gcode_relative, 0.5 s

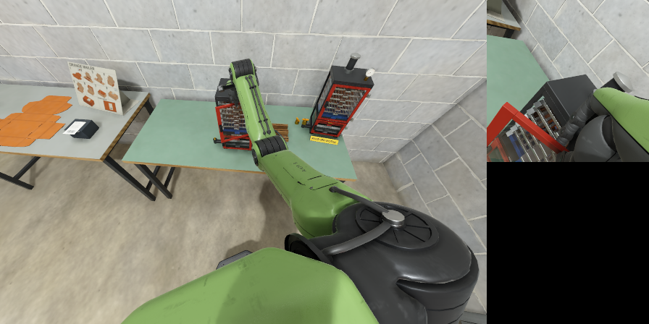R 737 -233 1132, 4 -12 -99, 100 -2 5, 3, tips 15 35 124, 24 53 126, 6 53 125, -10 37 58. Base. Head -22 55. Camera 118 -27 1587, 53 -21 -82, -37 -93 0

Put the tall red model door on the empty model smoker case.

G91 G1 X1.0 Y-1.1 Z-9.1 A0.1 B0.0 C-0.4 S0.0
